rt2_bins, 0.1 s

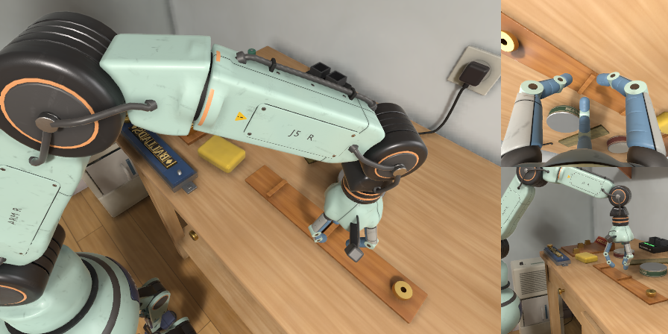R 430 -328 1070, 0 0 -100, -7 100 0, 43, tips 0 -30 147, 26 15 146, -25 15 146. Base. Camera 139 -393 1577, 43 46 -78, 73 -68 0

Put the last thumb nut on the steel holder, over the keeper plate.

0 132 106 127 128 128 135 177 128 128 128 128 128 128 128 128 128 128 128 128
